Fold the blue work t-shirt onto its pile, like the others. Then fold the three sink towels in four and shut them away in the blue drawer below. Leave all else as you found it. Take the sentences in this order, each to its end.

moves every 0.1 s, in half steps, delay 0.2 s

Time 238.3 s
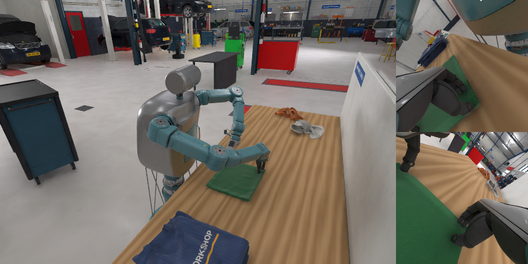C527 R589703515501600501546498589026t515526625i521567626m504567625e520642455 L545703538499600498546502589027t515475625i521434625m504433625e564622622

R497508494t500506500i500493500m500494500 L500504497t500495500i500505500m500504500
R497508494t500506500i500493500m500494500 L499504499t501494499i500506499m500505500
R497508494t500507499i500492499m500495500 L497506497t501494500i500506500m500505500
R496508493t500508499i500492499m500494500 L497506497t501494500i500506500m500505500
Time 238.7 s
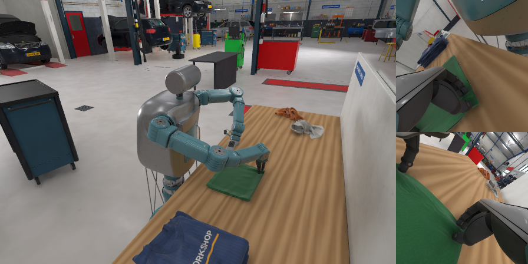C527 R588703514501600501546498589016t515530625i521560626m504561626e520642455 L545703537499600498546502589018t514471625i521439626m504438625e564622621

R496508493t500508499i500492499m500494500 L499504499t500495500i500505500m500505500
R497508494i500493499m500494499 L499504499t500493499i500507499m500505500
R497510494t500502499i500495499m500494499 L499506499t500492499i500507499m500505500
R497510491i500498499m500493499 L500506497t501494499i500507499m500506499
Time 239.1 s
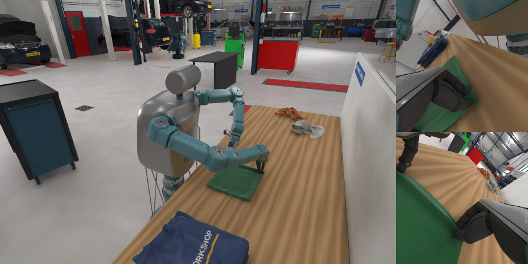C527 R588703514501600501546498589007t515533625i521555626m504556626e519642454 L544703537500600498546502589009t514468625i521444626m504443626e564622620

R496508490t500505499i500497499m500498499 L497506497t501497499i500502499m500506499
Rt502519494i499488495m501496497 L497506497m500506499
Rt504533487i498479491m501492495 Lm500506499
R499508496t505542479i497473486m501487493 Lm500506499
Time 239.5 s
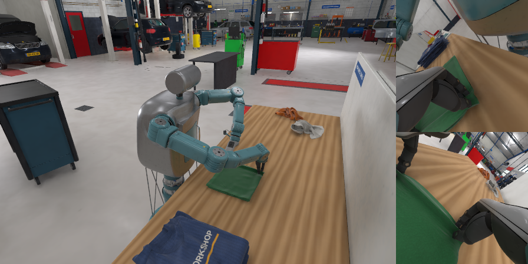C527 R588703513501600501546498589006t515533625i521554626m504554626e519642453 L544703536500600498546502589007t515469625i522447626m504447626e565622619

Lt502481495i499509497m500505497
R499508496i497474486 L501504501t504468487i498518492m501509494
Ri497473486m501487493 Lt506457479i497525487m501513492
Rt505540479
